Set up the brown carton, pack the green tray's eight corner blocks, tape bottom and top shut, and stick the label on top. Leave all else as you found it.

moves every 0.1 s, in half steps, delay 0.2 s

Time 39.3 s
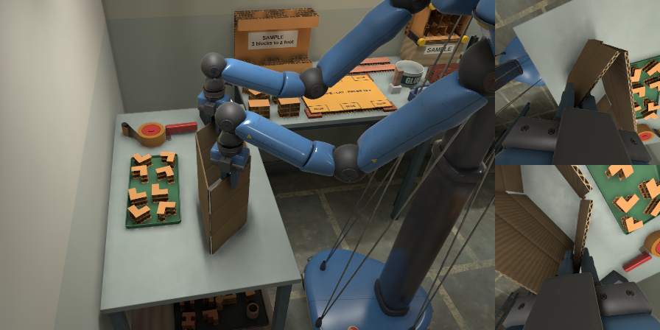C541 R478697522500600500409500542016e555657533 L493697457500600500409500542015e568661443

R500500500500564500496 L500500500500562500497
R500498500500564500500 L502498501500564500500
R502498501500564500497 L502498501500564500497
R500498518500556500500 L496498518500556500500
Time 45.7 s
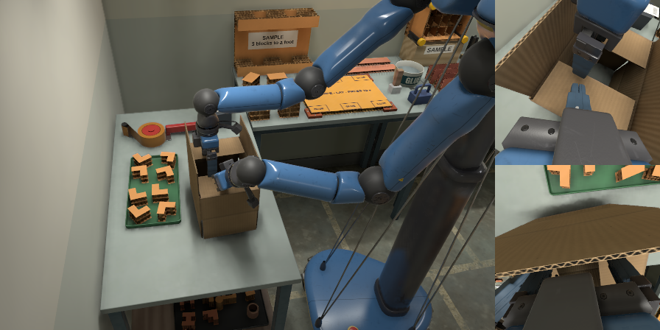C541 R475712493500600501474499597094e550648519 L483706472460571558582500557000e586672435

L512400486500500500540
L530412493499502502540
L555430500497504505540
L580462510496504507540
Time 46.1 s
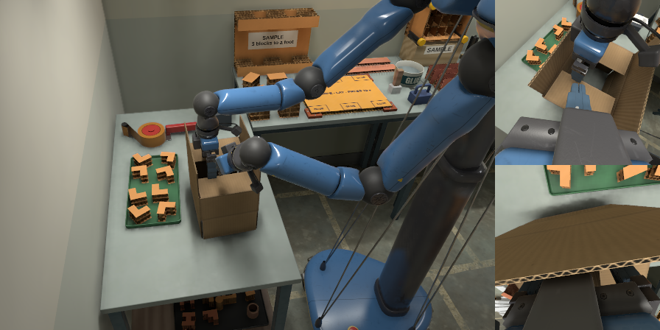C541 R475712493500600501474499597094e550649519 L486685469459571558582501557000e585672434

L593490519496504509540
L599504524497504510540
L599508524497506510529
L599508524495506511500
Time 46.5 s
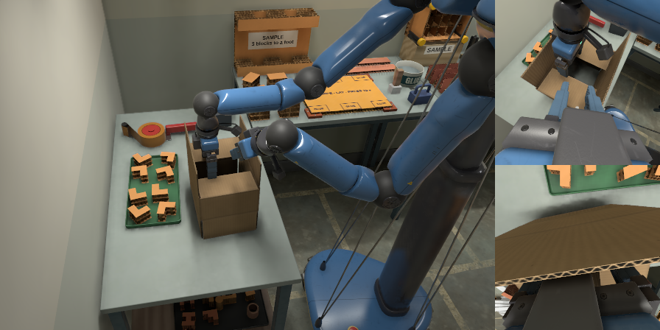C541 R475712493500600501474499597094e550649519 L504678472456570557583507555046e602677435

L597510525495506511500
L586518533495506511500
L567528544494506513500
L521542557496506513500
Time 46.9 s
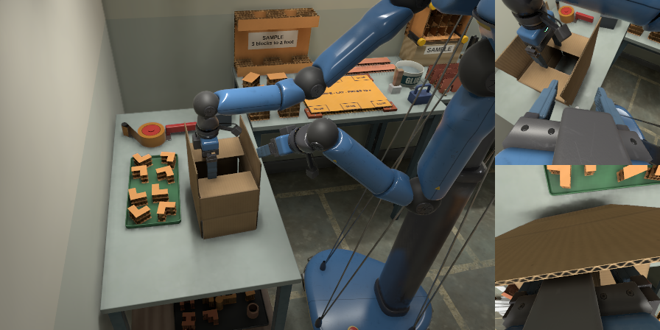C541 R475712493500600500474500597094e550649519 L525680477453568556584517551068e624679433

L475552566496506513500
L452558570494506513500
L448556566495506511500
L444530533496502507500
